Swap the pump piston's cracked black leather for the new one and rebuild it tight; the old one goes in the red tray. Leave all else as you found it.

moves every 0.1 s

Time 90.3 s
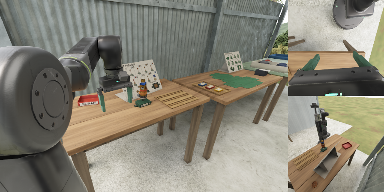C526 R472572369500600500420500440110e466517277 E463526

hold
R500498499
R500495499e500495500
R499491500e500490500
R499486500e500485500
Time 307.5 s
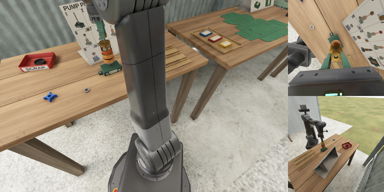C552 R454573391500600500477500597030e495510308 E511551

R501500499500439500500
R501500499500439500500
R501500499500439500500
R501500499500439500500
R501500499500439500500
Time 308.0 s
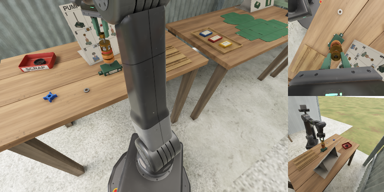C552 R454573391500600501402500521030e495510308 E511551

R501500499500439500500
R501500499500439500500
R501500499500439500500
R502500499500439500500
R502500499500439500500
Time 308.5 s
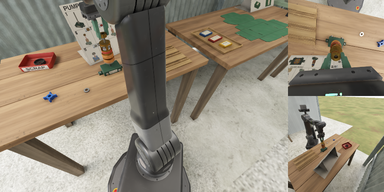C552 R454573391499600500439500421030e495510308 E511551

R502500499500439500500
R502500499500439500500
R502500499500439500500
R502500499500439500500
R502500499500439500500
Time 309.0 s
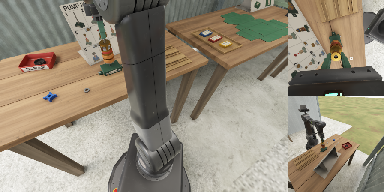C552 R454573391500600499545500411030e495510308 E511551

R502500499501440500500
R502500500501440500500
R502500500500439500500
R502500500500439500500
R501500500501439500500
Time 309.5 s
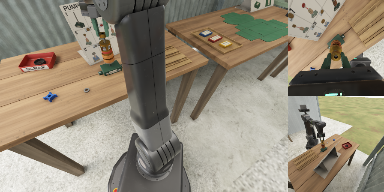C552 R454573391500600499600500501030e495510309 E511551

R501500500501443500510
R501500500500464500500
R501500500500486500500
hold
hold
R501499499
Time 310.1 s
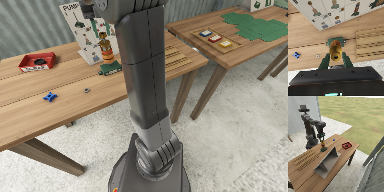C552 R454573391500600500590500544040e495510309 E511551

hold
hold
R501499499500524500500
R501499499500547500500
R501500499500557500500
R501500499500557500500
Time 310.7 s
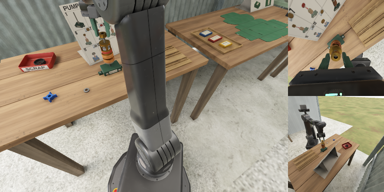C552 R454573391500600499598500480040e495510308 E511551

R501499500500557500500
R501499500500557500500
R501500499500557500500
R500500499500557500500
R500499499500557500500
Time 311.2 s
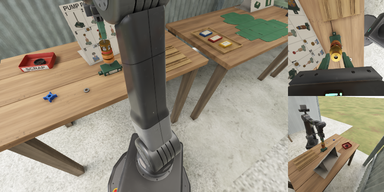C552 R454573391500600500531500405040e495510308 E511551

R501499499500558500500
R501499499500558500500
R501499500500557500500
R501499500500557500500
R501500499500557500500
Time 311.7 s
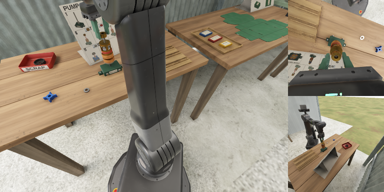C552 R454573391500600500432500426040e495510308 E511551

R501500499500557500500
R501499499500557500500
R501499499500557500500
R501499499500557500500
R501499499500557500500
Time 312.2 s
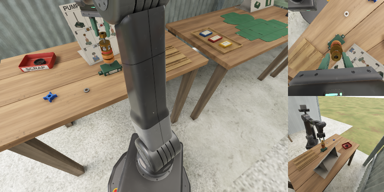C552 R454573391500600500403500522040e495510308 E511551

R501500500500558501500
R501500500500558501500
R501499499500557500500
R501499499500557500500
R500499499500557500500
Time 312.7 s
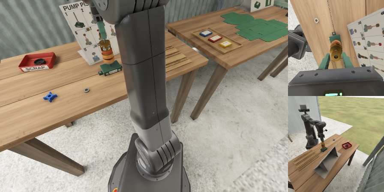C552 R454573391500600500462500593040e495510308 E511551

R501500499500557500500
R501500499500557500500
R501499500500557500500
R501499500500553500460
R501500499500534500500
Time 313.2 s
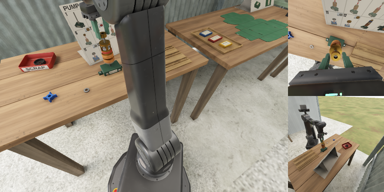C552 R454573391500600499565500576040e495510309 E511551

R501500499501513500500
hold
hold
hold
R501499500500496500500
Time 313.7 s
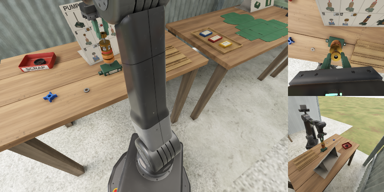C552 R454573391500600500568500573031e495510308 E511551

R501499500500475500500
R501499500500453500500
R501499500500442500500
R501499500500441500500
R501499500500441500500
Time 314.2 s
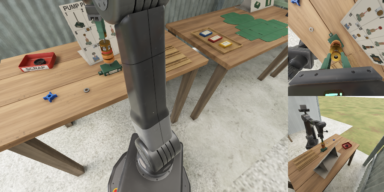C552 R454573391500600500486500599031e495510308 E511551

R501499499500440500500
R501499499500440500500
R501499499500440500500
R501499499500440500500
R501499499500440500500
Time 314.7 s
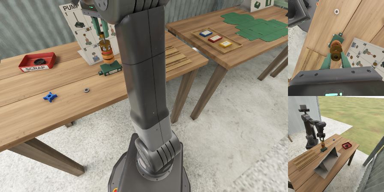C552 R454573391500600500405500532031e495510308 E511551

R501499499500440500500
R501499499500440500500
R501499499500440500500
R501499499500441500500
R502499499500441500500
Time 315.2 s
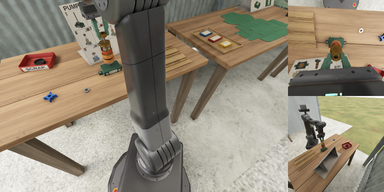C552 R454573391500600500428500430031e495510308 E511551

R502499499500440500500
R502499499500440500500
R502499499500440500500
R502499499500440500500
R502499499500440500500
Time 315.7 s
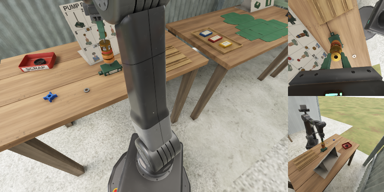C552 R454573391500600500530500405031e495510308 E511551

R502499499500440500500
R502499500500441500500
R502499500500441500500
R501499500500440500500
R501499500500440500500
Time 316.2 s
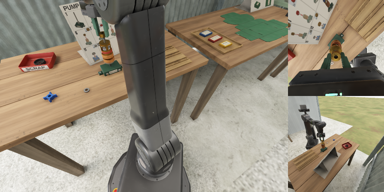C552 R454573391500600499599500484031e495510309 E511551

R501499500501444500500
R501497500501465500500
R501495500500487500500
R501495499
R501498499
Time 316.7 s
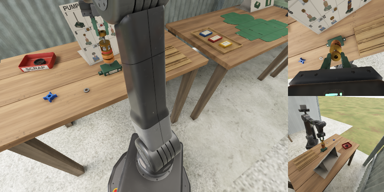C552 R454571391500600499596500526031e495510308 E511551

R501499499
hold
R501498499
R501494499
R501490499
R501486497500504500500
R502484494500509500500
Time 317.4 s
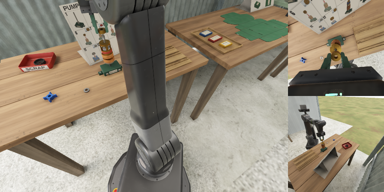C552 R454568391500600499597500524031e495510308 E511551

R502486489500515500500
R502490486500521500500
R502495484500524500500
R503499483500525500500
R503501483500525500500
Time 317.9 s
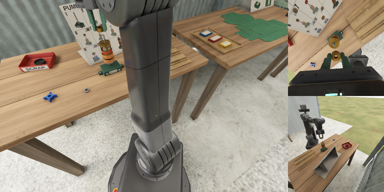C552 R455564384500600499599500486031e499509303 E511551

R503502483500525500500
R502503484500525500500
R502506484500525500500
R502508484500525500500
R503510483500526500500
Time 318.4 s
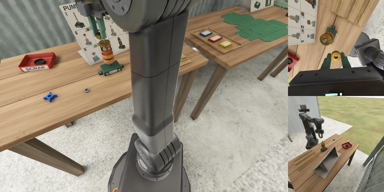C552 R456567376500600500582499443031e503507296 E511551

R503514483500526500500
R502518483500525500500
R502524484500525500500
R502530484500525500500
R502539485500524501500
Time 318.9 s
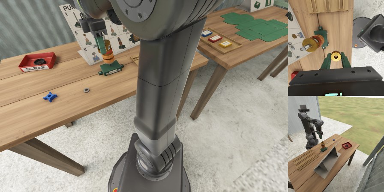C552 R457579367500600500547499412031e507507291 E511551

R502546486500521501500
R502550489500517500500
R502551492500513500500
R501551495500508500500
R501549497500505500500
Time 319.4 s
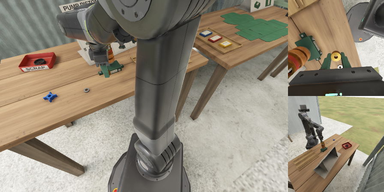C552 R458605362500600500520500402031e504507293 E511551

R501541498
R501531499
R501520499
R501513500500500500511
hold
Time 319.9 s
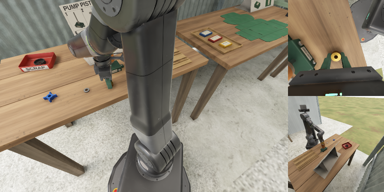C552 R458620361500600499518499402031e499508299 E511551

R501501500
hold
hold
hold
R500490500
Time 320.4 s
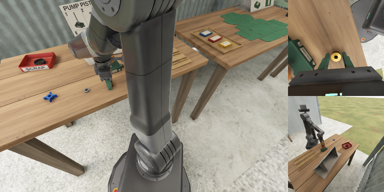C552 R458621361500600499518499402042e498508299 E511551

R499480499501501500500
R492475497501506500500
R483476494500511501530
R472483492499516500500
R465490489500521500500
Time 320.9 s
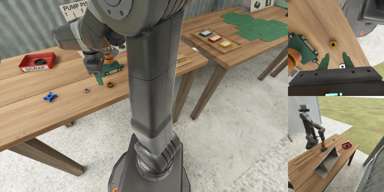C552 R449610359500600500499500400054e501507295 E511551

R460495488500524500500
R460497487500525501500
R460498487500524501500
R460498487499524501500
R460497488499524500500
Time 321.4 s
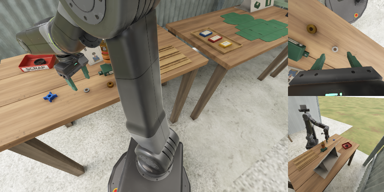C552 R427609352500600500455500410072e492509297 E511551

R461498488500524500500
R461498487500524501500
R460497487500525501500
R460498488500525501500
R461499488500524501500
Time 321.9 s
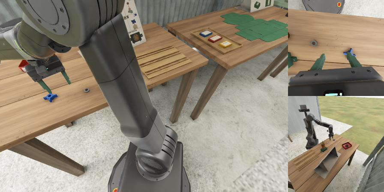C552 R408608346500600501423501436072e479512299 E511551

R464501489500522501500
R468503490500520500500
R478506493499514500500
R488508496499508501500
R495505498
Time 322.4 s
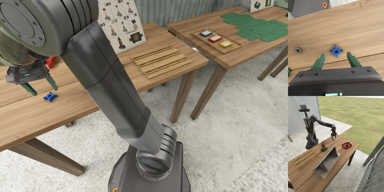C552 R393611341500600500407500462072e469517300 E511551

hold
hold
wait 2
R501504501
R501510501
R501518501
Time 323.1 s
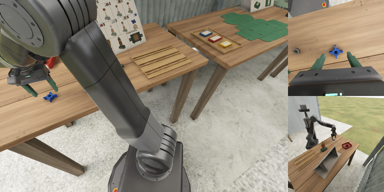C552 R393613341500600500407500462072e467517300 E511551

R501521500501501500500
R501518500
R501512500500500500500
R501505500
hold
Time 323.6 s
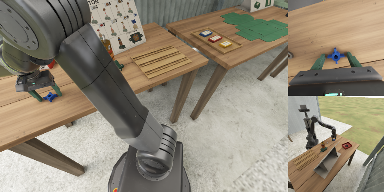C552 R393621341500600500407500463072e464519301 E511551

hold
R501500500500500500460
R501500500500500500460
R501500500500500500460
R501499500
R501499500500500500460
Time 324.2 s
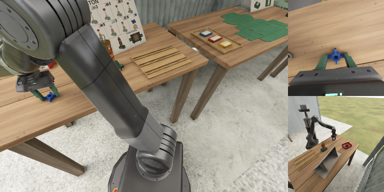C552 R393621341500600500407500463053e464519301 E511551

R500499500500500500490
R500499500500500500490
R501500500500500500490
hold
hold
R501499500
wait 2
R501493500
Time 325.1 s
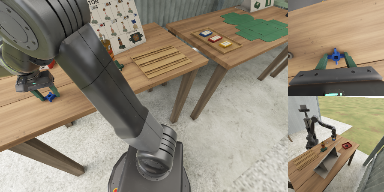C552 R393621341500600500407500463053e464519301 E511551

R501485500
R501473501
R502462502
R506453504
R509450507
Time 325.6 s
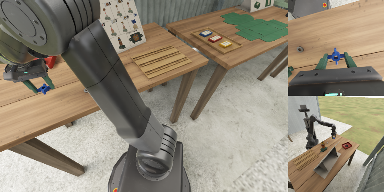C552 R394605342500600500407500463053e470516299 E511551

R514450510500499500500
R518452514
R523456518500498500500
R527461521
R532465525500498500500
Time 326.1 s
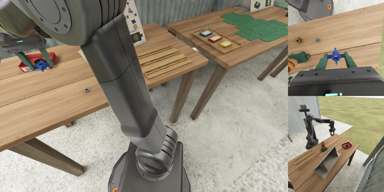C552 R404581350500600500408500460053e481512299 E511551

R535470527500498500500
R537475529500498500500
R539479530500498499500
R540483531500498499500
R541487532501497500500
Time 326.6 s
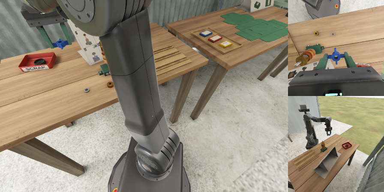C552 R423568366500600500410500457053e489510301 E511551

R541491532501497500500
R542493532
R542495533500498499500
R542497532500497499500
R538502530500497500500
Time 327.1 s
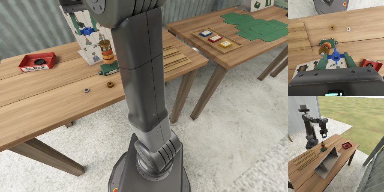C552 R445565383500600500412500452053e494510305 E511551

R533506525501498500500
R522510516
R511510507
R504507502
hold
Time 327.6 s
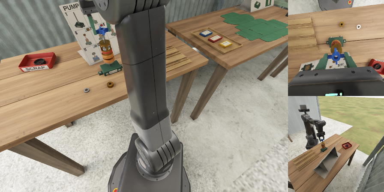C552 R454569391500600500413500451053e495510308 E511551

hold
hold
R500502499
R500506499
R501509499
R501510499
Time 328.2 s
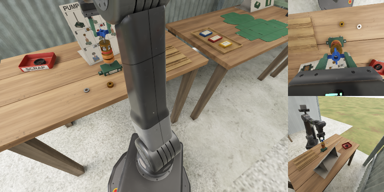C552 R454572391500600500413500451053e495510308 E511551

R501515499
R501518499
R501516500
R501510500
R501505499
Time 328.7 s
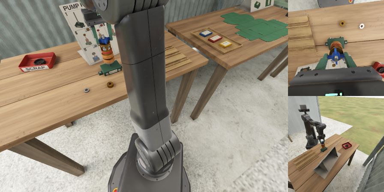C552 R454579391500600500413500451053e495510309 E511551

hold
hold
R501500499500500500513
hold
hold
hold
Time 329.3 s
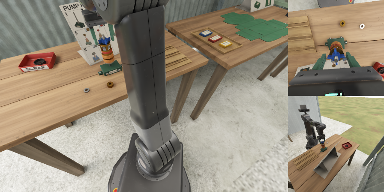C552 R454580391500600500413500451066e495510308 E511551

hold
hold
R501495500
R501488500
R501478499
R500471498
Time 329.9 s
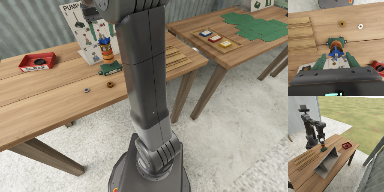C552 R454573391500600501413500451066e495510308 E511551

R497471494
R493477487500500500479
R486491475500501500500
R479505465
R475515459499501500500
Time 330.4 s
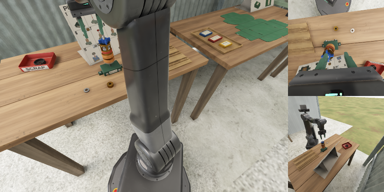C552 R447568380500600501412501452045e497509302 E511551

R475520458499502500500
R476526460
R478531463500501501500
R480537467500501501500
R483541471500501501500
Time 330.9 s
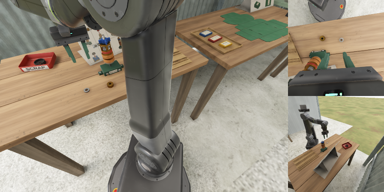C552 R435585360500600501411501454045e498508295 E511551

R487546477
R490548483500501501500
R494547489
R497543493
R499532497
